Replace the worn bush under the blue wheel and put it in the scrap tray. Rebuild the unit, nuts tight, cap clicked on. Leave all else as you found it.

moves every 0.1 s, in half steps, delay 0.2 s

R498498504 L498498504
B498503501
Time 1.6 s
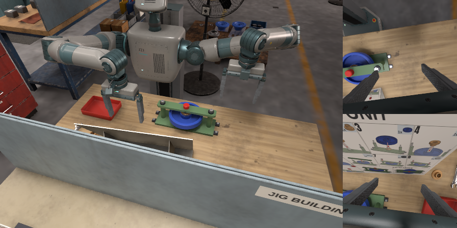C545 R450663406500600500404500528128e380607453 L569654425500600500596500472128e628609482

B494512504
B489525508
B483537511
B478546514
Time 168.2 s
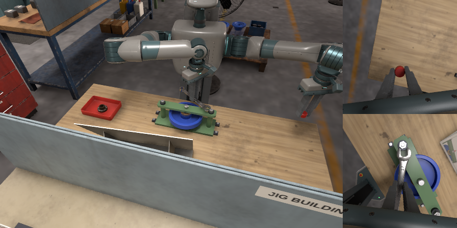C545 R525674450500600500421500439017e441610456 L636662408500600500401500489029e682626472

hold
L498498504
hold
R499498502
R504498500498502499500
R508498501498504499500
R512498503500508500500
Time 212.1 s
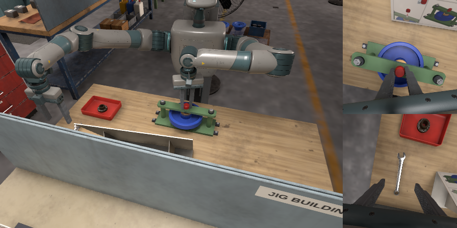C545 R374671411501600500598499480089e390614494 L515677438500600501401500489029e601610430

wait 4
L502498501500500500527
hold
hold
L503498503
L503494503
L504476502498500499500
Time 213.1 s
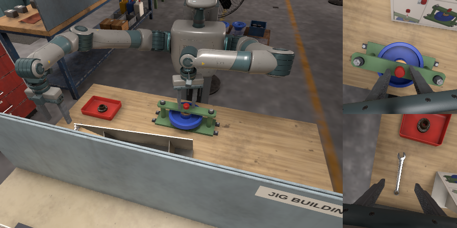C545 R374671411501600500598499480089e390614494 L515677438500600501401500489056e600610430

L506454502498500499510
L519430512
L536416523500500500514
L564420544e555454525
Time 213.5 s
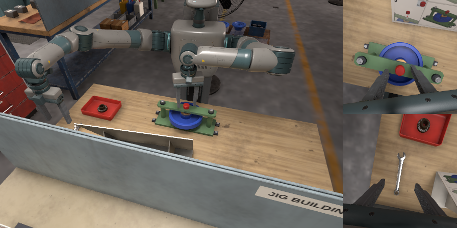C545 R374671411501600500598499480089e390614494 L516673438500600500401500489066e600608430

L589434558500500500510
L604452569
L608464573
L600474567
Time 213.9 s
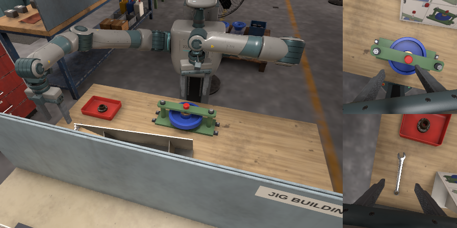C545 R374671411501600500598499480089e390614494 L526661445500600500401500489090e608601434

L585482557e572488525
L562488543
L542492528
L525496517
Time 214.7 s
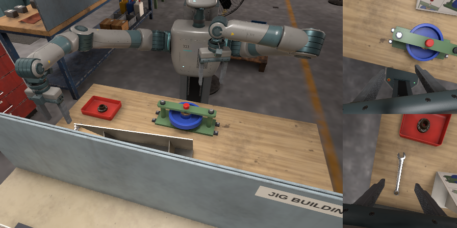C545 R374671411501600500598499480089e390614494 L545656458500600500401500489090e628597441

hold
hold
hold
hold
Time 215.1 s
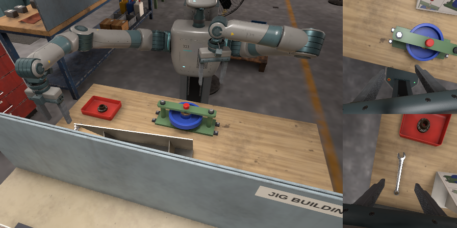C545 R374671411501600500598499480089e390614494 L545656458500600500401500489090e627597441

hold
hold
hold
hold
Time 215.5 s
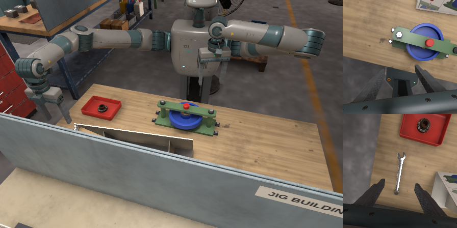C545 R374671411501600500598499480089e390614494 L545656458500600500401500489090e627597441

done
